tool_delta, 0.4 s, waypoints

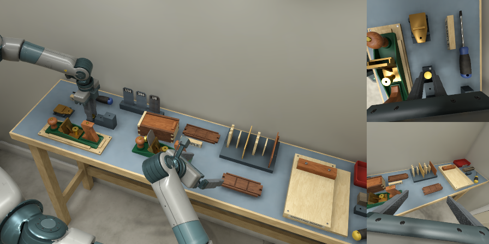R 109 963 717, 55 67 50, 67 0 -74, 128. L -359 1166 1149, 0 100 0, 34 0 94, 25. Base. Camera 1200, 3 72 69, 100 -4 0

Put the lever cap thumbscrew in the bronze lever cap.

L513500456500500503475 B500500500
